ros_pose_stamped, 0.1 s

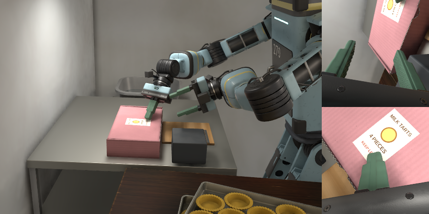R 565 78 77, 32 59 -74, 88 -47 0, 0. L 464 160 156, 91 1 -41, -41 1 -91, 60. Base. Camera 494 1331 580, 2 -94 -35, -100 -3 3
right_pose: {position: {x: 0.5651, y: 0.0782, z: 0.0770}, orientation: {x: -0.799, y: -0.482, z: -0.308, w: 0.185}}
right_gripper: {position: 0.0000}
left_pose: {position: {x: 0.4639, y: 0.1596, z: 0.1563}, orientation: {x: -0.593, y: 0.593, z: -0.381, w: 0.388}}
left_gripper: {position: 0.0604}
base: {forward: 0.0000, left: 0.0000, turn_left: 0.000}

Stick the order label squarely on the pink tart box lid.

right_pose: {position: {x: 0.5641, y: 0.0764, z: 0.0791}, orientation: {x: -0.801, y: -0.481, z: -0.305, w: 0.184}}
left_pose: {position: {x: 0.4640, y: 0.1612, z: 0.1578}, orientation: {x: -0.592, y: 0.593, z: -0.382, w: 0.389}}
base: {forward: 0.0001, left: 0.0001, turn_left: 0.000}
